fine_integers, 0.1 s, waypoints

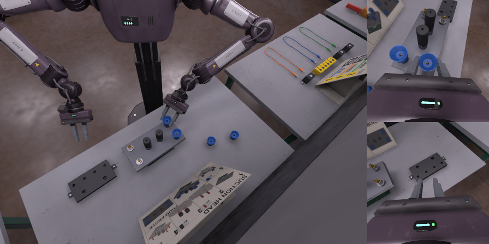R 476 -292 159, 74 3 -68, 4 -100 0, 26. L 408 79 132, 52 -51 -68, -70 -72 0, 44. Base. Camera 843 54 923, -47 12 -88, 13 99 6
47579,-29193,15911,-28614,-501,-12568,2630,40786,7924,13221,24391,-9921,10588,4393,0,0,0

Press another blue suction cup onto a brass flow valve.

47564,-29187,15919,-28573,-588,-12544,2629,40663,7978,13001,24472,-9800,10580,3398,15,12,-5
